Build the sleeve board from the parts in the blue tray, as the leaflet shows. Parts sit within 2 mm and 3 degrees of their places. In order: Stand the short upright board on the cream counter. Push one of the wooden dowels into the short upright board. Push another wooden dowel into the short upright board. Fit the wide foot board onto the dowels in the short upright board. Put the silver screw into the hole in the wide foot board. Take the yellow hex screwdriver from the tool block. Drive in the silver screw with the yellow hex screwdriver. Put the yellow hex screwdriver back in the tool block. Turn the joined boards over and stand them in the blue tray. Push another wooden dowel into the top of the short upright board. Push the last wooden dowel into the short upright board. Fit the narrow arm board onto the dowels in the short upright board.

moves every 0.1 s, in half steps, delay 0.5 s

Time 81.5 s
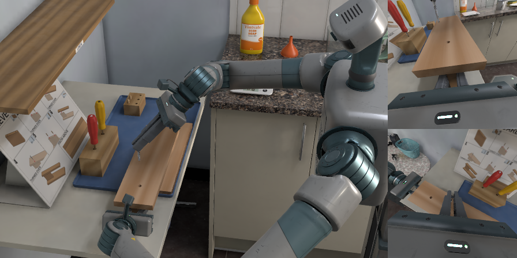C534 R457740572431571484477500597008e520728657 L461779556516541590599500483018e508746433

hold
hold
hold
hold
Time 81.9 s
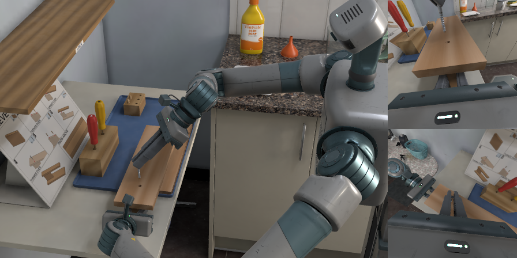C534 R458742556432571482474500597008e515728645 L461779556516542590599500483018e508746433

hold
R502498504
hold
hold
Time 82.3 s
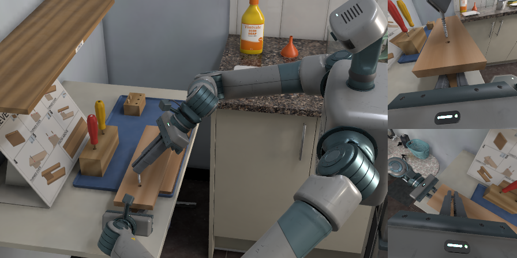C534 R458744553432570481474500596008e514729643 L461779556516541590599500483018e508746433

hold
hold
hold
hold
